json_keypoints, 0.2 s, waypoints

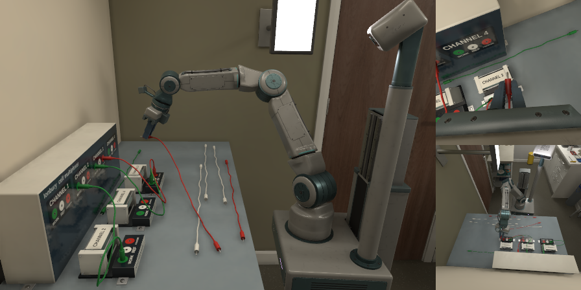R 659 -149 194, 44 -10 -89, -21 -98 1, 11. Base. Camera 344 945 530, 4 -95 -32, -100 -5 2
{"arm": {"points": [605.7, -136.5, 301.0, 661.8, -134.0, 193.8, 655.3, -164.2, 194.1]}, "base": [0.0, 0.0, 0.000]}

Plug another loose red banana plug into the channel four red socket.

{"arm": {"points": [642.2, -134.7, 296.7, 697.3, -128.1, 189.9, 696.4, -148.1, 190.1]}}
